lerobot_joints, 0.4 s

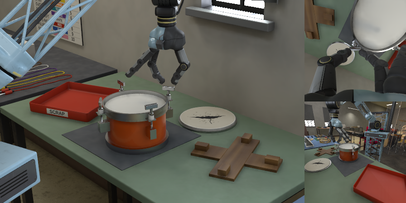R joints 36 47 46 85 -36 64 -84, 810 -98 1003, 0 0 -100, -20 98 0, 21, tips 0 -23 176, 30 125 157, 0 21 178, -30 124 157. Torso joints 496. Camera -557 -877 1555, 79 49 -37, 52 -86 -3
{"j1.pos": 35.7, "j2.pos": 47.2, "j3.pos": 46.1, "j4.pos": 84.6, "j5.pos": -36.3, "j6.pos": 63.6, "j7.pos": -84.4, "grip.pos": 14, "thumb_x.pos": 0.0, "thumb_y.pos": -23.3, "thumb_z.pos": 175.7, "index_x.pos": 30.3, "index_y.pos": 124.9, "index_z.pos": 156.8, "middle_x.pos": 0.0, "middle_y.pos": 20.7, "middle_z.pos": 178.2, "ring_x.pos": -30.3, "ring_y.pos": 124.5, "ring_z.pos": 156.5, "t1.pos": 496.3}

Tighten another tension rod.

{"j1.pos": 40.2, "j2.pos": 51.5, "j3.pos": 55.2, "j4.pos": 84.5, "j5.pos": -44.3, "j6.pos": 67.2, "j7.pos": -123.2, "grip.pos": 13, "thumb_x.pos": 0.0, "thumb_y.pos": -23.4, "thumb_z.pos": 175.6, "index_x.pos": 30.3, "index_y.pos": 124.5, "index_z.pos": 156.6, "middle_x.pos": 0.0, "middle_y.pos": 20.9, "middle_z.pos": 177.9, "ring_x.pos": -30.3, "ring_y.pos": 124.5, "ring_z.pos": 156.5, "t1.pos": 496.2}
